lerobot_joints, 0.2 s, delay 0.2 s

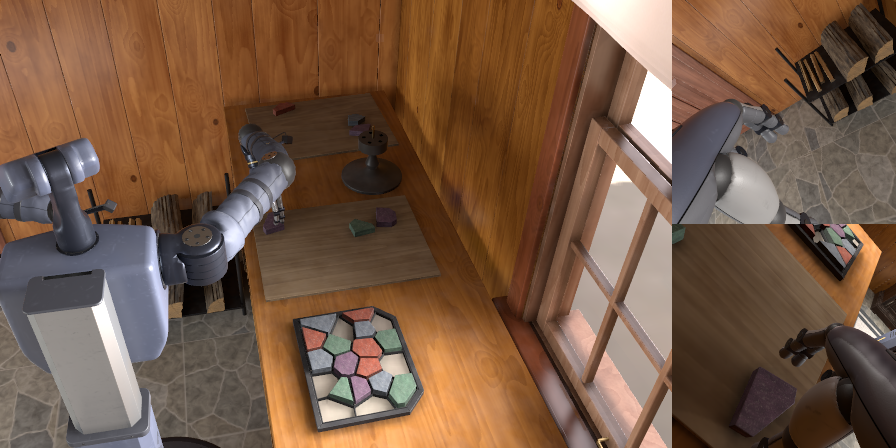R joints 91 39 -113 53 -76 110 -1, 539 -414 885, 0 0 -100, -97 -22 0, 86, tips 15 -4 124, 24 97 125, 6 97 125, -10 40 66, -22 39 59. L joints 94 33 -99 136 53 -97 112, 412 83 945, 0 0 -100, -99 -15 0, 85, tips 15 3 125, 24 -97 125, 6 -97 126, -10 -40 66, -21 -39 59. Torso joints 665. Base. Camera -1027 -313 2143, 75 -14 -64, -18 -98 0
{"right_j1.pos": 91.3, "right_j2.pos": 38.5, "right_j3.pos": -112.7, "right_j4.pos": 52.5, "right_j5.pos": -76.5, "right_j6.pos": 110.3, "right_j7.pos": -1.3, "right_grip.pos": 89, "right_thumb_x.pos": 14.8, "right_thumb_y.pos": -3.9, "right_thumb_z.pos": 124.4, "right_index_x.pos": 24.1, "right_index_y.pos": 96.7, "right_index_z.pos": 125.4, "right_middle_x.pos": 6.1, "right_middle_y.pos": 97.3, "right_middle_z.pos": 125.4, "right_ring_x.pos": -9.9, "right_ring_y.pos": 40.3, "right_ring_z.pos": 65.9, "right_little_x.pos": -21.7, "right_little_y.pos": 38.7, "right_little_z.pos": 59.1, "left_j1.pos": 93.8, "left_j2.pos": 32.6, "left_j3.pos": -99.2, "left_j4.pos": 136.1, "left_j5.pos": 52.9, "left_j6.pos": -97.1, "left_j7.pos": 111.9, "left_grip.pos": 89, "left_thumb_x.pos": 15.4, "left_thumb_y.pos": 3.3, "left_thumb_z.pos": 124.6, "left_index_x.pos": 24.1, "left_index_y.pos": -96.7, "left_index_z.pos": 125.4, "left_middle_x.pos": 6.5, "left_middle_y.pos": -96.8, "left_middle_z.pos": 125.5, "left_ring_x.pos": -9.9, "left_ring_y.pos": -40.1, "left_ring_z.pos": 66.0, "left_little_x.pos": -21.3, "left_little_y.pos": -38.6, "left_little_z.pos": 59.4, "t1.pos": 664.7, "forward.pos": 0.0, "left.pos": 0.0, "turn_left.pos": 0.0}

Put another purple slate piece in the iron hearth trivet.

{"right_j1.pos": 88.8, "right_j2.pos": 37.9, "right_j3.pos": -112.7, "right_j4.pos": 51.2, "right_j5.pos": -77.0, "right_j6.pos": 108.1, "right_j7.pos": -1.8, "right_grip.pos": 76, "right_thumb_x.pos": 15.0, "right_thumb_y.pos": 2.8, "right_thumb_z.pos": 124.5, "right_index_x.pos": 24.0, "right_index_y.pos": 89.0, "right_index_z.pos": 125.4, "right_middle_x.pos": 6.1, "right_middle_y.pos": 89.8, "right_middle_z.pos": 125.3, "right_ring_x.pos": -10.0, "right_ring_y.pos": 40.8, "right_ring_z.pos": 65.4, "right_little_x.pos": -21.5, "right_little_y.pos": 38.8, "right_little_z.pos": 59.2, "left_j1.pos": 93.8, "left_j2.pos": 32.6, "left_j3.pos": -99.2, "left_j4.pos": 136.1, "left_j5.pos": 52.9, "left_j6.pos": -97.1, "left_j7.pos": 111.9, "left_grip.pos": 89, "left_thumb_x.pos": 15.5, "left_thumb_y.pos": 3.2, "left_thumb_z.pos": 124.6, "left_index_x.pos": 24.0, "left_index_y.pos": -96.9, "left_index_z.pos": 125.4, "left_middle_x.pos": 6.4, "left_middle_y.pos": -97.0, "left_middle_z.pos": 125.5, "left_ring_x.pos": -9.9, "left_ring_y.pos": -40.0, "left_ring_z.pos": 65.5, "left_little_x.pos": -20.6, "left_little_y.pos": -38.8, "left_little_z.pos": 58.9, "t1.pos": 664.7, "forward.pos": 0.1, "left.pos": 0.0, "turn_left.pos": 0.0}
